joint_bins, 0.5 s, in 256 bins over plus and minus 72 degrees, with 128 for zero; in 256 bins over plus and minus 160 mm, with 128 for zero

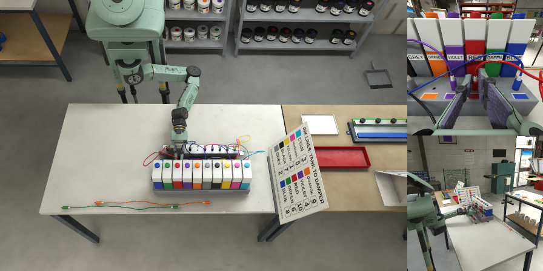R joints -107 73 85 126 -48 -32 149, 745 264 92, 97 -2 -23, -2 -100 0, 12. Torso joints 610. Base. Camera 1396 329 1434, -51 4 -86, 3 100 3

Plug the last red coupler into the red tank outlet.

128 129 128 128 127 127 128 0 128 128 128 128
